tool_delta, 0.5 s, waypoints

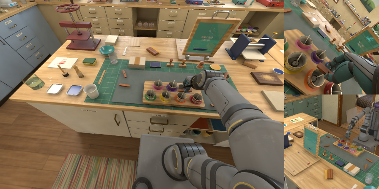R 235 449 356, 0 100 0, 16 0 99, 12, tips 13 27 104, 21 50 106, 5 52 104. Base. Head 6 54. Camera 572, 0 81 58, 100 0 0

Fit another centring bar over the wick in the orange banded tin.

R500500538500500503488t501505499i499495498m500498499 B500500500
